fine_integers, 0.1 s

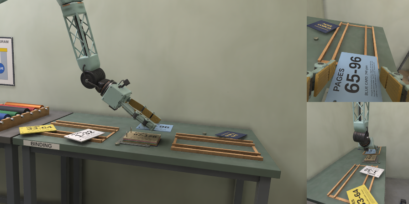R 626 -735 92, 14 -84 -53, -99 -17 0, 104. Base. Camera -388 -1096 369, 93 34 -17, 35 -94 5
62566,-73481,9176,17618,-14878,9729,10352,0,0,0

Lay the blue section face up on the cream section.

62556,-73556,9110,17619,-14902,9691,9382,-526,3202,0
